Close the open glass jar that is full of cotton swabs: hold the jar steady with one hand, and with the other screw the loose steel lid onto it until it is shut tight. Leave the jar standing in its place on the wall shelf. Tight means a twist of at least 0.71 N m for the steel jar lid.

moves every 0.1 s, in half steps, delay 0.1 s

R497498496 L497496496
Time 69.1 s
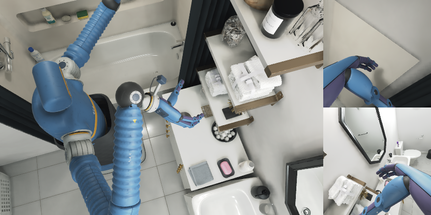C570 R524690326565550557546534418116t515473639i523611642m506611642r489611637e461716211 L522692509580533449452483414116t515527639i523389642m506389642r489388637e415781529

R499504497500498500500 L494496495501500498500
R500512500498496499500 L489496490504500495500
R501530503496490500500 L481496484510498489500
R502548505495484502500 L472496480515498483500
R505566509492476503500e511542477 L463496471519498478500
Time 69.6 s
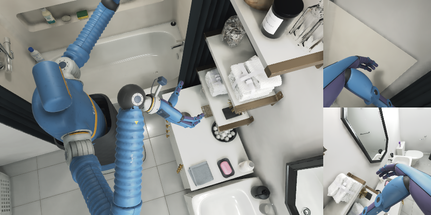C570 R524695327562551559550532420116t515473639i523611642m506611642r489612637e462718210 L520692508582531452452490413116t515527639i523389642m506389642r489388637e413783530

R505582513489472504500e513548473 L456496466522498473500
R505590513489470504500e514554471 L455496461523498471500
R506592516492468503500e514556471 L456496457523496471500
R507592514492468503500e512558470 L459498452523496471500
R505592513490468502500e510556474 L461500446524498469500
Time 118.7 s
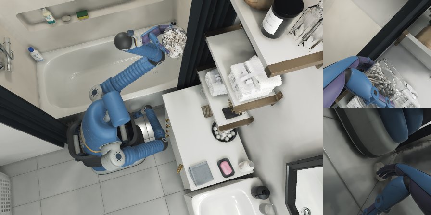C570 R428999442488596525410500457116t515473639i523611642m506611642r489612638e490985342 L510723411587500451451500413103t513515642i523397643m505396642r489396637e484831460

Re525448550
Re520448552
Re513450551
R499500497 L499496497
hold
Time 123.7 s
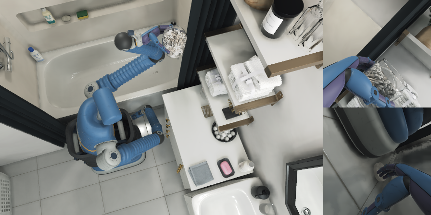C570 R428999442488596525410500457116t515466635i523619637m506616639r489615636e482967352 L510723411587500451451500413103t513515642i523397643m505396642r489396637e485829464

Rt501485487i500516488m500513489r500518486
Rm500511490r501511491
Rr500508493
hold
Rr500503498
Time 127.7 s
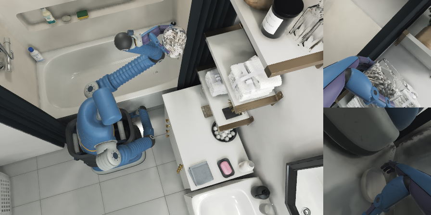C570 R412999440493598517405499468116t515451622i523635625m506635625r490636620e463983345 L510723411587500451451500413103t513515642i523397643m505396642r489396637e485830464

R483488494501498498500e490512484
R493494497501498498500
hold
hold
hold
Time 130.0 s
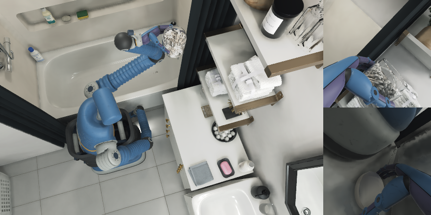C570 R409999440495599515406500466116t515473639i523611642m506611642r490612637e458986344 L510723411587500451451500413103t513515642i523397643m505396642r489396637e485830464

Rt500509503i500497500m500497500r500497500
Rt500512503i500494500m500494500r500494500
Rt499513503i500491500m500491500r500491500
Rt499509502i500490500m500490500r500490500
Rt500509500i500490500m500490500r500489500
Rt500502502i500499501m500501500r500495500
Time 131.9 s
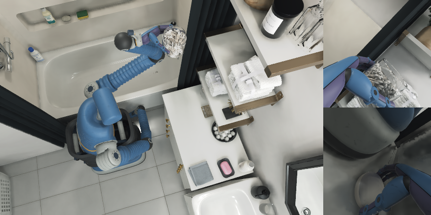C570 R412999440495599515406500466100t515487642i523601643m506601642r490597637e457987342 L510723411587500451451500413103t513515642i523397643m505396642r489396637e485829464

R543492503e495504496
R546494502500502500500e497502496
R545496499500504500500e494506490
R543498494501506498500
R540500490501508498500
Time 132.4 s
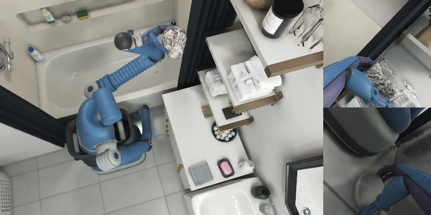C570 R423999441494599515405500468100t515487642i523601643m506601642r490597637e456989339 L510723411587500451451500413103t513515642i523397643m505396642r489396637e485830464

R534500490501508498500
R521500492500506500500
R514502493
R509500495
R504500497t501509501i499494500m500497500
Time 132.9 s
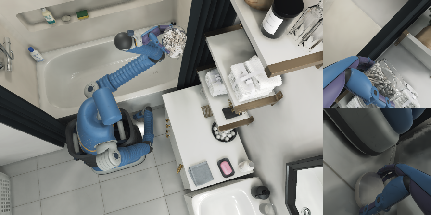C570 R431999439496599515404500473100t515487642i523601643m506601642r490597637e458989336 L510723411587500451451500413103t513515642i523397643m505396642r489396637e485830464

Rt500503501i500498500m500499500r500499500
Rt500499500i500501500m500501500r500501500
hold
Rt500500501i500501500m500501500r500502500
Rt500499500i500501500m500501500
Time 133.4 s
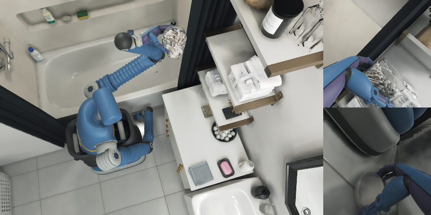C570 R431999438496599515404500473103t515485642i523603642m506602642r490598637e458989336 L510723411587500451451500413103t513515642i523397643m505396642r489396637e485830464

Rt500498500i500503500m500503500r500503500
Rt500493498i500507500m500507500r500508500
Rt501490497m500508500r500512500
Ri500504500
hold
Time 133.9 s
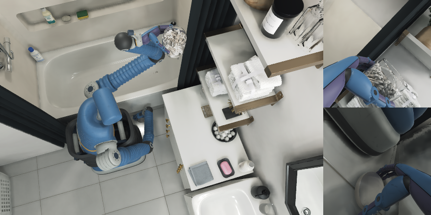C570 R431999438496599515404500473116t515476640i523610642m506610642r489609638e458989336 L510723411587500451451500413103t513515642i523397643m505396642r489396637e485830464

hold
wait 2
R500496500500502500500
R500496500496506500500
R500496500489510499500
R498494504481516498500
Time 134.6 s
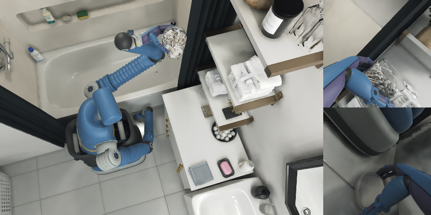C570 R431999438496599513403499476116t515473639i523611642m506611642r489611637e458989336 L510723411587500451451500413103t513515642i523397643m505396642r489396637e485830464

R498494504476522500500 Li499528499r499508501
R497494505474524499500e491486542
R499496502472524498500
R500494504472524498500e497480547
R498494504473524501500e500480547
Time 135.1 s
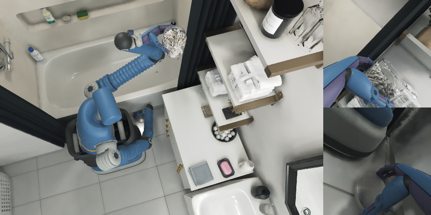C570 R431999438497599490400497496116t515473639i523611642m506611642r489611637e456987344 L510723411587500451451500413103t513515642i522397642m505396642r488396637e485829464

R500494504480518499500e501482540
R499496502487512500500
R500494500494508499500
R501496498
R501498498500500500500
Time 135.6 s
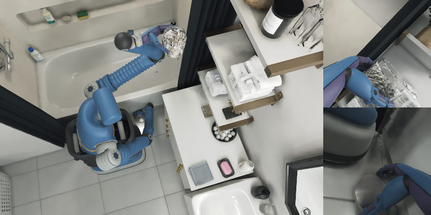C570 R431999438495597477401498510116t515473639i523611642m506611642r489611637e456984351 L510723411587500451451500413103t513515642i522397642m505396642r488396637e485829464

hold
Lt503456502m501516499r501507501
hold
hold
hold
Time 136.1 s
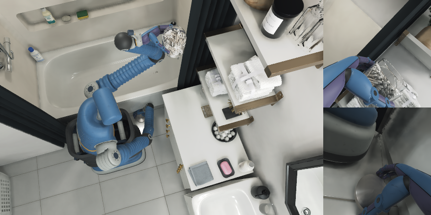C570 R431999438495597477400497510116t515473639i523611642m506611642r489611637e456984351 L510723411587500451451500413103t512515642i523397642m506396642r489395637e485829464

hold
hold
hold
hold
hold
hold
Lt505456502m500516499
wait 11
R502498501
R503500499
R503502499
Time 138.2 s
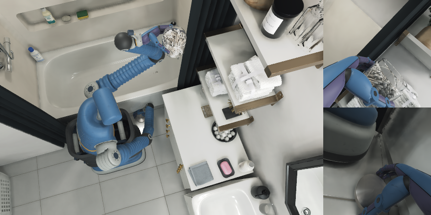C570 R431999438495597477400497510116t515473639i523611642m506611642r489611637e456984352 L510723411587500451451500413103t512515642i523397642m505396642r489395637e485829464

R504500500
R504498500
hold
hold
Rt500507503i500499500m500498500r500498500
Rt500511503i500495500m500495500r500495500
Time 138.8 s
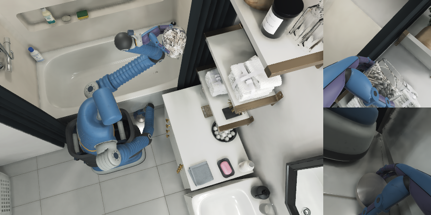C570 R432999438495597477400497510116t515473639i523611642m506611642r489611637e455983352 L510723411587500451451500413103t512515642i523397642m505396642r489395637e485829464

Rt500513502i500492500m500492500r500492500
Rt499509503i500490500m500490500r500490500
Rt499509500i500490500m500489500r500489500
Rt500504502i500501500m500501500r500496500
R503496499t501507501i500499501m500501500
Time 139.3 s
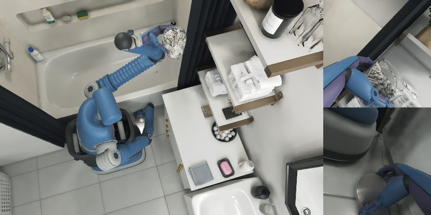C570 R432999438495597477400497510102t515485643i523601642m506602642r490599637e456983352 L510723411587500451451500413103t512515642i523397642m505396642r489395637e485829464

Rt501515502i499494501m500498500r500499500
Rt501520502i499488501m500493500r500497500
Rt500517502i499488501m500492500r500496500
Ri499488501
Rr500495500 Lt506457502i499529499
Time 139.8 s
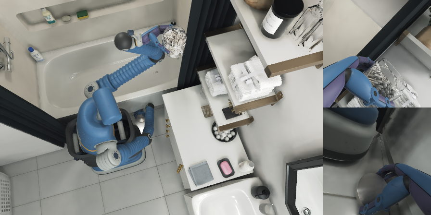C570 R432999438495597477400497510099t516489643i523602643m506603642r489599637e456983352 L510723411587500451451500413103t512515642i523397642m505396642r489395637e485829464

hold
hold
R500494500 Lt503456502
R503492499
R505486498
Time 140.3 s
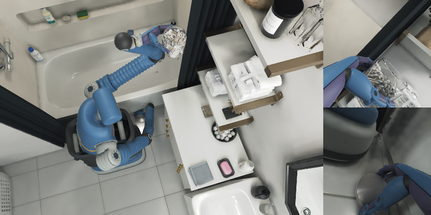C570 R432999438495597477400497510099t515488643i523601643m506603642r489599637e456983352 L510723411587500451451500413103t514515642i523397642m505396642r489396638e485829464

R510482498500498500500
R518480500500492500500e497498505
R526480497500488500500
R529484490500486500500
R535488481498488499500
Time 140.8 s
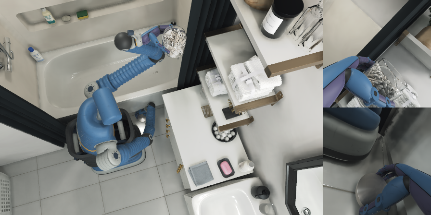C570 R437999437497597476400497503099t515488643i523601643m506603642r489599637e458983351 L510723411587500451451500413103t513515642i523397642m505396642r489395638e485829464

R531490473 Lt503457502r501506500
R526492468500498500500
R520494472
R513496482
R506496492
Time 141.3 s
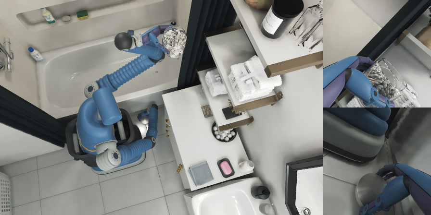C570 R444999430498597476400497499099t515488643i523601643m506603642r489598637e464983345 L510723411587500451451500413103t513514642i523397642m505396642r489395637e485829464

hold
hold
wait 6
L499496497
R503490499e497492505
R503484499e497486505
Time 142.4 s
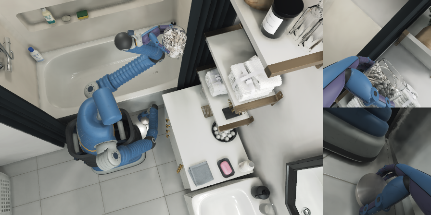C570 R444999430498597476400497499099t515488643i523601643m506603642r489598637e464983344 L511723411587500451451500413103t513514642i523397642m505396642r489395637e485830464

R504480502501500498500e494478508 L498496495e502508505
R500478500e489474510 Le503510508
R502472501e488466512 Le502510510
R503468499e485462513 Le501508512
R500464500e482458514 Le500510513
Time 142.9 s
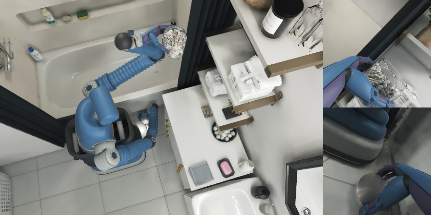C570 R446999430499597476400498499099t515488643i523601643m506603642r489598637e464977345 L511723411587500451451500413103t513514642i523397642m505396642r489395637e485829465

R498460499e481454513 Le498508513
R500458500e482450516 L499498497e498508513
R501456498e482448514 Le497508512
R498456499e481450513 Le497508512
R498454499e483450512 Le495508511
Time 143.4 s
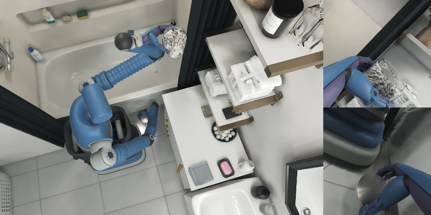C570 R446999430498597476400498499099t515488643i523601643m506603642r489598637e461965347 L511723411587499451451500413103t513514642i523397642m505396642r489395637e484829467

R498452499e484450510 Le494508513
R498452499e484450510 Le492506512
R498454499e483450512 Le492506512
R496454498e483452512 L498496495e492506512
R497456496e483452512 Le490506511
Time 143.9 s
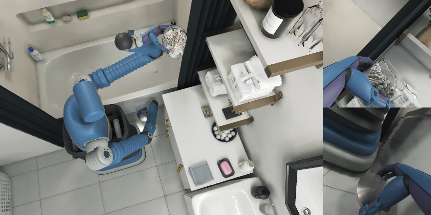C570 R446999430498597476400498499099t515488643i523601643m506603642r489598637e457949348 L511723411587499451451500413103t513514642i523397642m505396642r489395637e482828470

R498458499e482450516 Le490506511
R498462499e478452518 Le490506511
R496464498e474452521 L497494496e488506512
R496468498e473452525 Le488506512
R498472499e479460521 Le489506510
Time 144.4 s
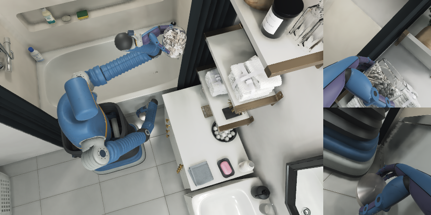C570 R445999430498597476400498499099t515488643i523601643m506603642r489598637e454939350 L510723411587500451451500413103t513514642i523397642m505396642r489395637e480828471

R496478498e484474515 Le491508509
R496482498e490482511
R498484499e493486510 L498492495
Re494492508
L495492496
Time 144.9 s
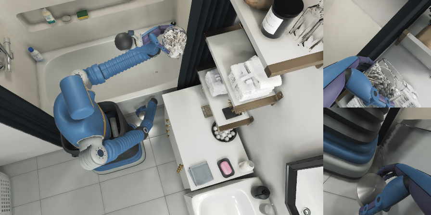C570 R444999430498597476400498499099t515488643i523601643m506603642r489598637e451932353 L511723411587500451451500413103t513514642i523397642m505396642r489395637e478827473

hold
hold
hold
R499492497
R497480496
R493466497
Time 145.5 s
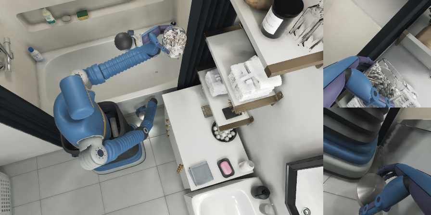C570 R444999430498597476400498499099t515488643i523601643m506603642r489598637e452932352 L510723411587500451451500413103t513514642i523397642m505396642r489395637e478827473

R488446497499500502500t499517502i499490500r501497501
R481428493
R480418491
R480420491
R485436495e528492474
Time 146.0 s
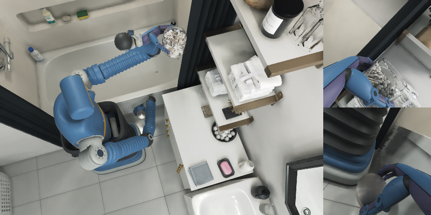C570 R440999428498597476400498499099t514488642i523601642m506603642r490599638e461933340 L511723411587500451451500413103t513514642i523397642m505396642r489395637e478827473

R488458497t502517502e519492489
R495478497
R498490499
hold
hold
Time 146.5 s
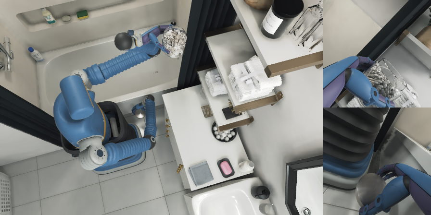C570 R438999428498597475400497499098t515488642i523601642m506602642r490599638e466931335 L510723411587500451451500413103t513514642i523397642m505396642r489395637e478827473

hold
R500492500e490502502 L497496496
R500488500e483504499
R501482498e479500499 L497496496e495510506
R501478498e476492500 Le493510506
R500472500e477484502 Le490510506
